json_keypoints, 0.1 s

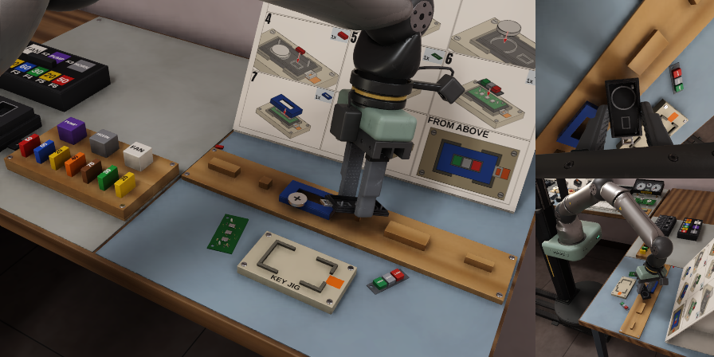R 586 -283 52, -27 -3 -96, -67 -71 21, 38. Camera 36 -449 510, 70 37 -61, 49 -87 3
{"arm": {"points": [618.9, -279.3, 166.8, 605.3, -262.5, 45.3, 566.6, -303.3, 57.7]}}

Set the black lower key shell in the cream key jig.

{"arm": {"points": [602.5, -279.7, 169.0, 584.6, -257.2, 49.5, 562.1, -305.1, 55.7]}}
